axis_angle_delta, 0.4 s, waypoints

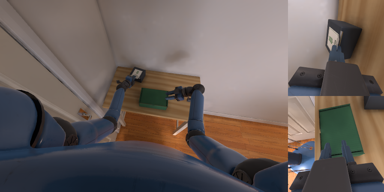R 536 -88 133, 0 77 -64, 100 2 3, 30. L 704 219 88, 89 -20 -42, -41 9 -91, 0. Base. Camera 95 12 875, 48 9 -87, 19 -98 0

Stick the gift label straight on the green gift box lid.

right position: 0.0 -0.1 0.0; rotation: 0.83 -0.56 0.04 0.2
left position: -0.4 0.1 1.2; rotation: -0.79 0.53 0.30 0.5; gripper: 0.0
base: 0.0 0.0 0.0
